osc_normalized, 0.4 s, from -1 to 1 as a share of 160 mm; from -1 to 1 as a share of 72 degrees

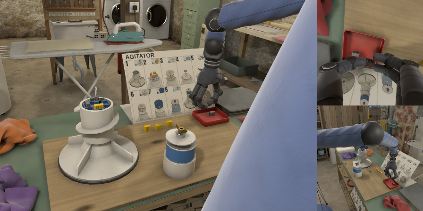R 712 -605 77, 0 0 -100, 10 100 0, 16, tips 0 -21 159, 15 16 159, -15 19 160. Camera 64 217 576, 68 -58 -44, -63 -77 5

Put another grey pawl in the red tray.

[-0.001, -0.017, -0.108, -0.003, 0.000, -0.008, 0.97, 0.000, 0.000, 0.000, 0.000, 0.000, 0.000, 0.000, 0.000, 0.000]
